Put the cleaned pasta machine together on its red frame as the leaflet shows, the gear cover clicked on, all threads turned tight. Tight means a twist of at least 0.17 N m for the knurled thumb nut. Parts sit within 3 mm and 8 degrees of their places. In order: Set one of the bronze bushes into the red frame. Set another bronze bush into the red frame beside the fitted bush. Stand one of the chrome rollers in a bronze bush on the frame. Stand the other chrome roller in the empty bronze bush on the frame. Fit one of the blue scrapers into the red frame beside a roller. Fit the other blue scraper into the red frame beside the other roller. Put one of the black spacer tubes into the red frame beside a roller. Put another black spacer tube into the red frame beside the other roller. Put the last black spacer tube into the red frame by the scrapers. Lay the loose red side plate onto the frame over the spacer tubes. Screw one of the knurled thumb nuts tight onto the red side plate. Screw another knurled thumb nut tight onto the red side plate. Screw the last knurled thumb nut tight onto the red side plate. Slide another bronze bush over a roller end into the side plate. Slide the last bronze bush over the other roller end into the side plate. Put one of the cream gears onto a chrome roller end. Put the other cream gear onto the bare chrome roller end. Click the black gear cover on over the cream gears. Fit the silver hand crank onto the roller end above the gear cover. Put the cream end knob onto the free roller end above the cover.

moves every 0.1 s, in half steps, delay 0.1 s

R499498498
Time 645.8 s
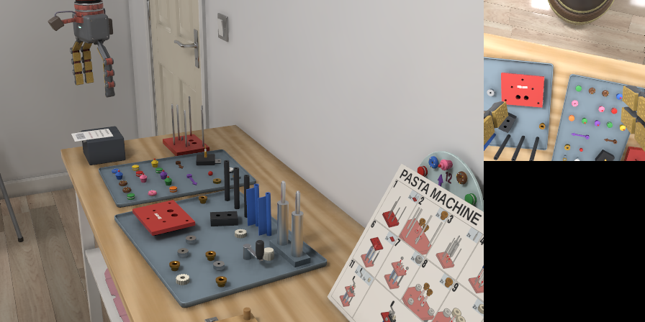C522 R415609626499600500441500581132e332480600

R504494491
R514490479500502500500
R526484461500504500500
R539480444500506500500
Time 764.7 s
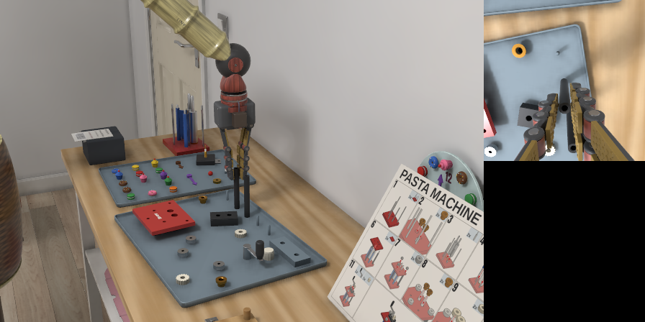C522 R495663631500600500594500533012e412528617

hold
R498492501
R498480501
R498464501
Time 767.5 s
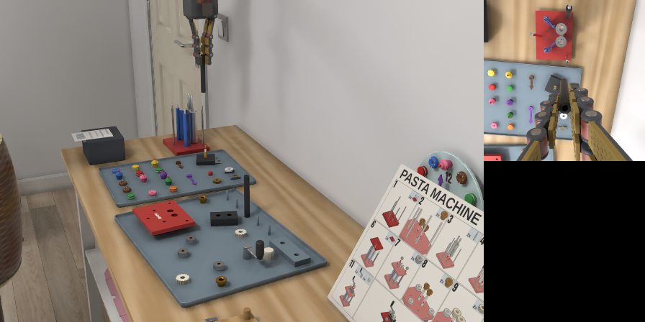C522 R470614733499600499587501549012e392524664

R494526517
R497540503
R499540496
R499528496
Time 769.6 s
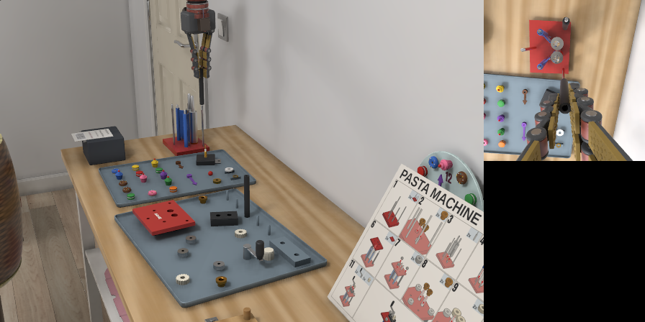C522 R468626736501600501587499550012e393528666

hold
R499498496
R499502496
R497504495
R497506495
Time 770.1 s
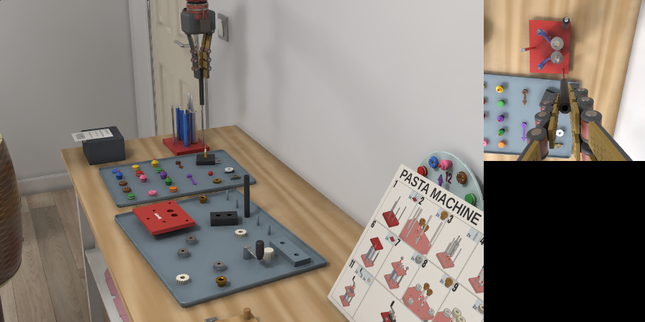C522 R468627736500600501587499550012e393528666

R499508496
R499508496
R499508496
hold
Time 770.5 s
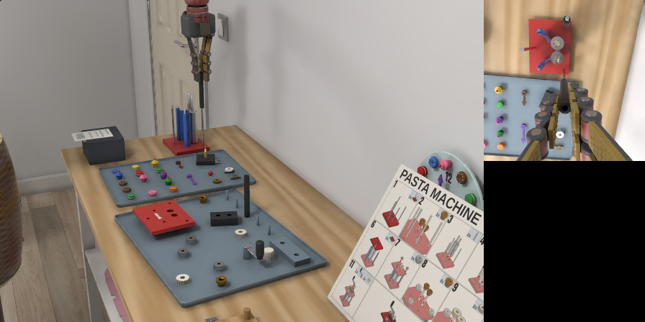C522 R468629736500600501587499550012e393529666

hold
R499496498
hold
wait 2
R499508496
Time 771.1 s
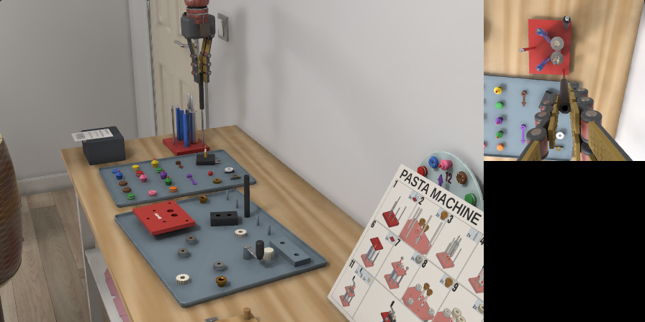C522 R468630736501600501587499550012e393529666

R499522496
R499534496
R499540498
R499546498
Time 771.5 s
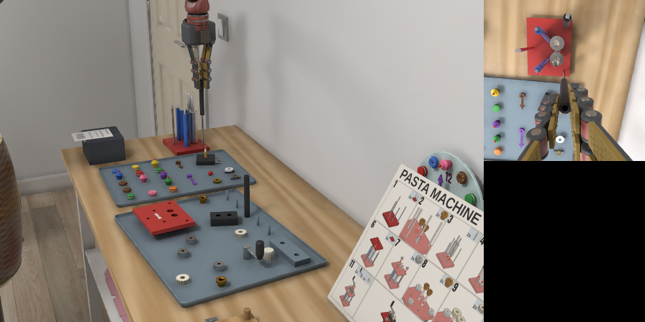C522 R468637736500600501587499550011e394532667

R499552496
R499556496
R497556495
R499550498
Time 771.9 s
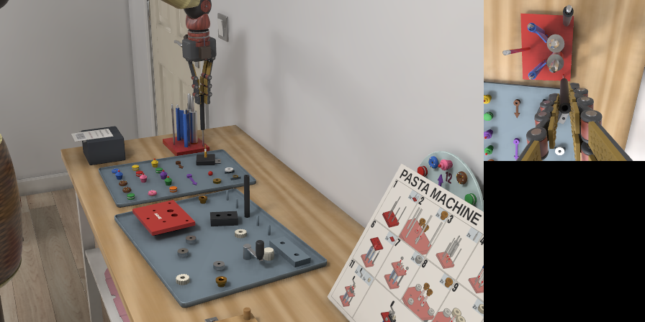C522 R468649736500600501587499550012e396538669

R499546498
R499538496
R499530496
R499520496
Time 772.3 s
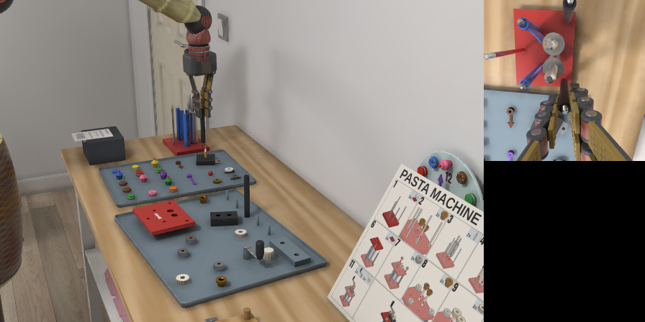C522 R468658736500600501587499550012e397543670

R499514498
R499504498
hold
hold
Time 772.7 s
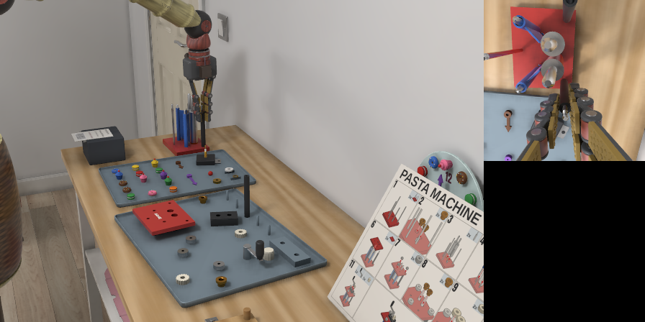C522 R468660736501600501587499550012e398544671

R499500496500500500514
hold
hold
hold
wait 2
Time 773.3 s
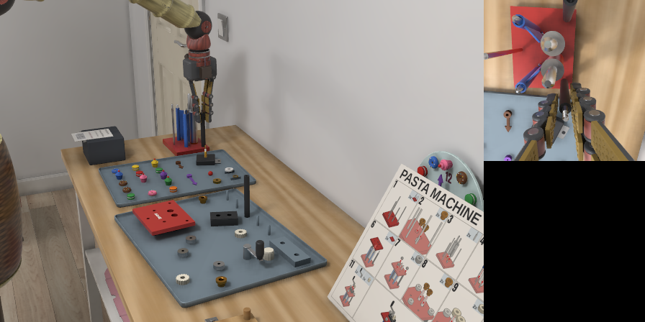C522 R468661736500600500587499550023e398544671

R497494497
hold
R499488498
R499472496
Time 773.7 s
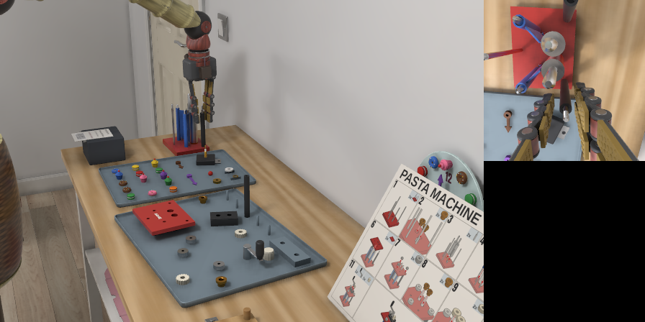C522 R468661736501600501587499550026e398544671

R499450496
R499432496
R500428490
R503436480
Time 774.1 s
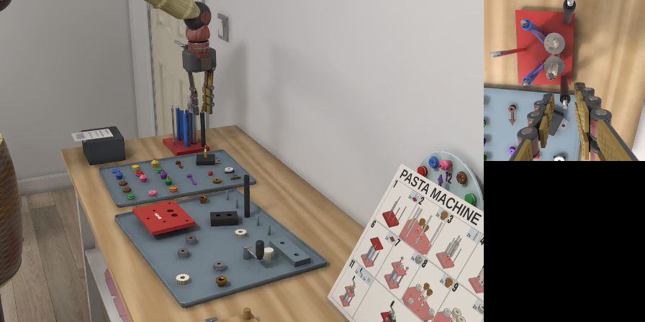C522 R468650736501600501587499550026e396537668

R510448461
R516456438
R523462415500502502500
R525468399
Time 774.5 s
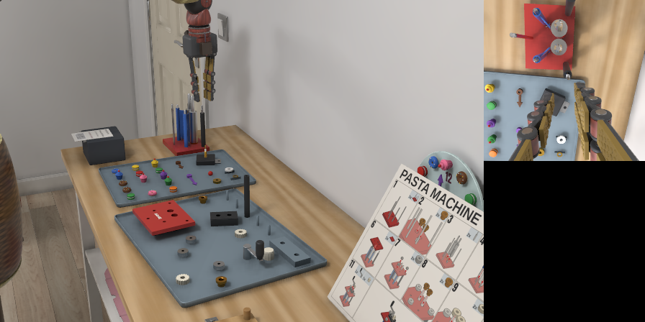C522 R471640726501600501587499550026e395528661

R529476392500502500500
R530480390498504500500
R530484388
R530488390
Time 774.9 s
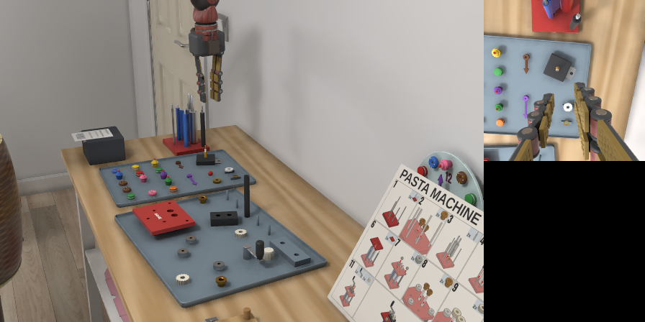C522 R477636704500600501588499548026e397520649

R530490390500502500500
R530492388
R528494387498502500500
R530496388498502500500
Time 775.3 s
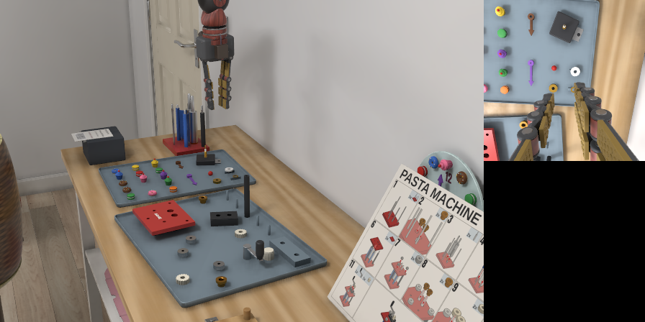C522 R484634680500600501588499547026e399516637

R530500390498502500500
R530502390498502500500
R527506391498504501500
R527506391
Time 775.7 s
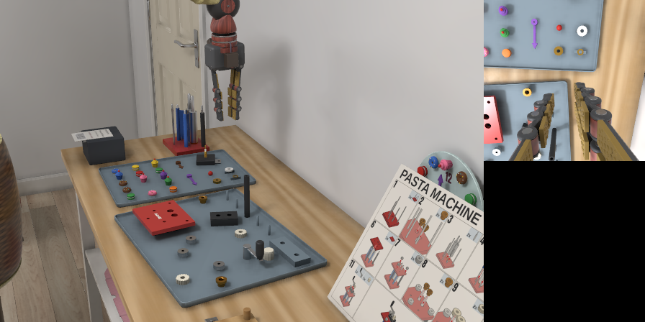C522 R491635656500600501589499545026e402515626

R527512391498502500500
R527514391
R525520399498502500500
R523524409
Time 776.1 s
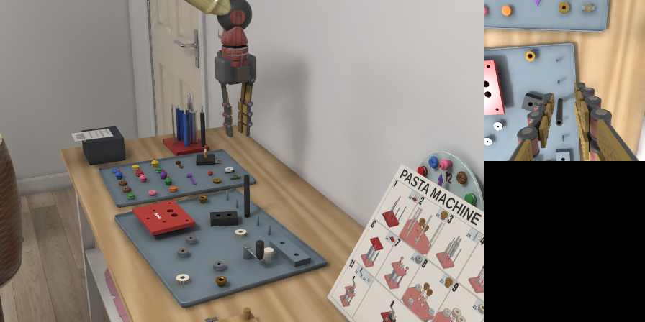C522 R497638633500600501590500544026e407518615

R518534428498502500500
R510540451
R504540474
R500532492
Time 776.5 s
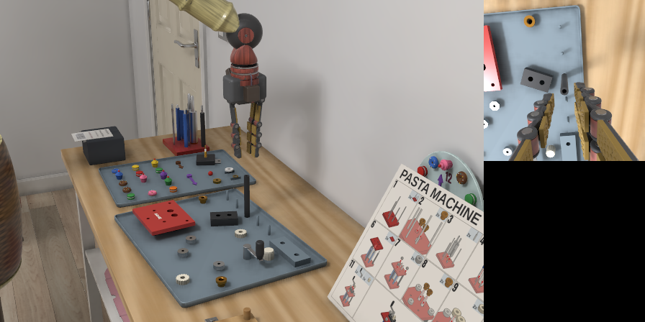C522 R501647619499600500590501543026e411523610

R498520500
hold
R496498501500500498500
hold
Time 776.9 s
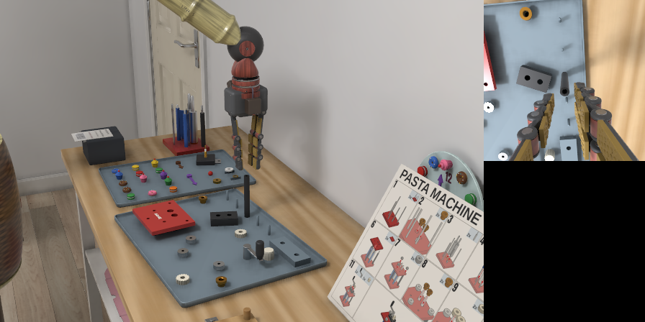C522 R502651619500600500590501543026e412525610

hold
R498506501
R497516503
R495528503
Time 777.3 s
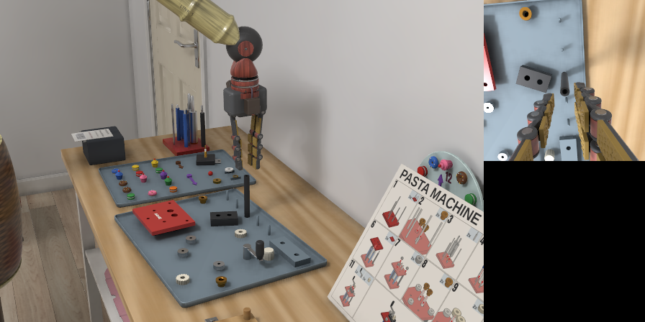C522 R501652619500600500590500543026e413526610

R497530503
R496532501
R496530501
R496524499
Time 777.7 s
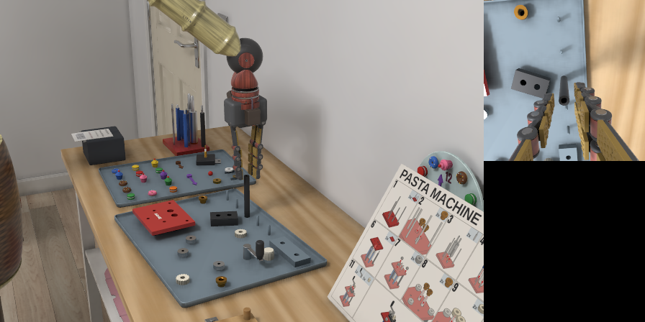C522 R501659619500600500590500543026e414529611

R498514500
hold
R496498501
hold
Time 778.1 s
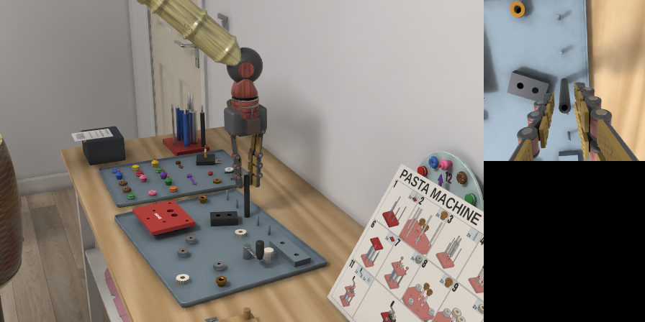C522 R501663619500600500590500543026e416531611

hold
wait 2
R496496501
R495496503
hold
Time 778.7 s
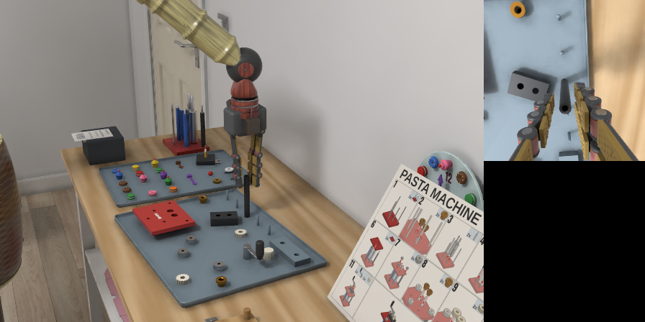C522 R501663619500600500590500543026e416531611

hold
R498496501
hold
R498496501500500500483
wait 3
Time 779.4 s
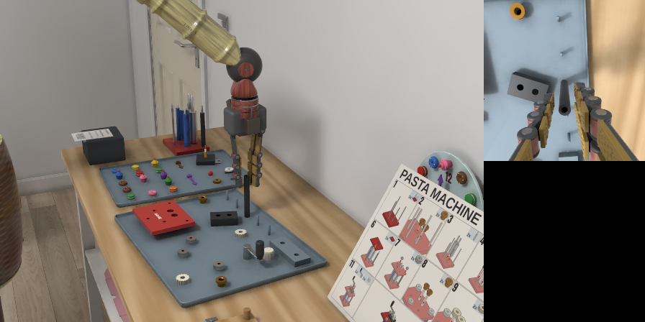C522 R501663620500600500590500543025e416531611

hold
hold
hold
hold
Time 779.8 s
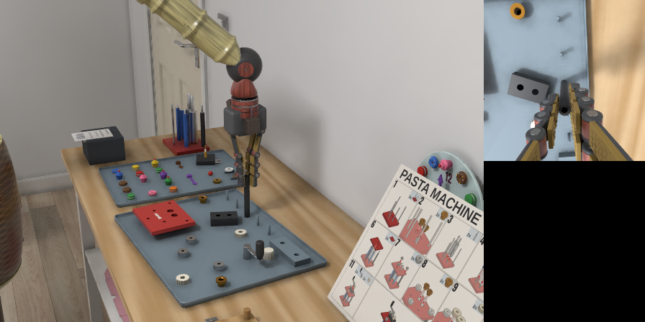C522 R501663620500600500590500543013e416531611

R496490499
R496474499
R496456501
R495436505
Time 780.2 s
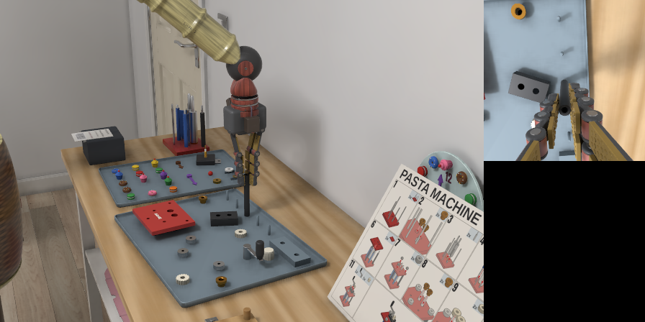C522 R501661620500600500590500543012e415530611

R491422512
R484416529
R475418549
R467424568
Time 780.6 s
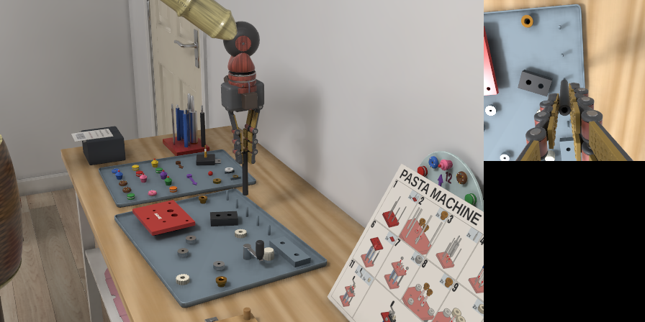C522 R499645624500600500590500543012e407518613

R462430579
R456440586
R455448590
R454456592
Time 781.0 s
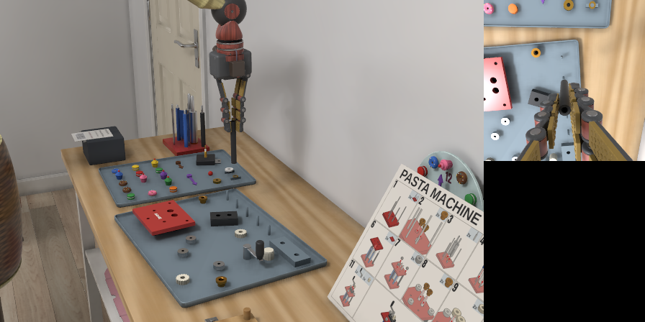C522 R491631641500600500590500543012e399510621

R454460594
R453462596
R453466598
R453468598
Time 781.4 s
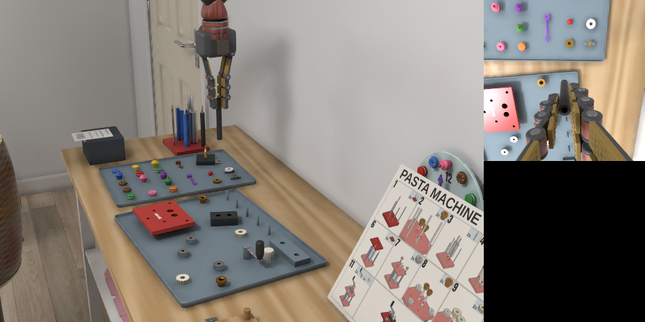C522 R482623661500600499590500543012e392506629

R451472597
R451476597
R453478598
R453478598
